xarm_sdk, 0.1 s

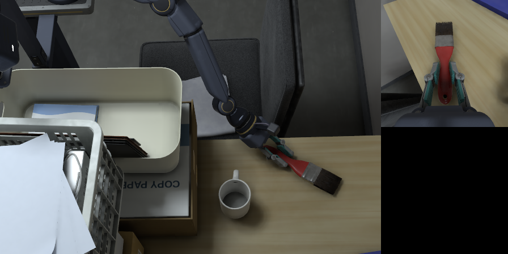R 683 -427 771, 68 -41 -61, -51 -86 0, 24. Camera 550 -999 2239, -7 41 -91, 100 0 -8
arm.set_servo_cartesian([683.3, -427.3, 771.4, 179.7, -52.1, -30.6])
arm.set_gripper_position(210)

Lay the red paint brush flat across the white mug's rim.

arm.set_servo_cartesian([683.5, -427.3, 795.4, 179.7, -52.2, -31.4])
arm.set_gripper_position(8)
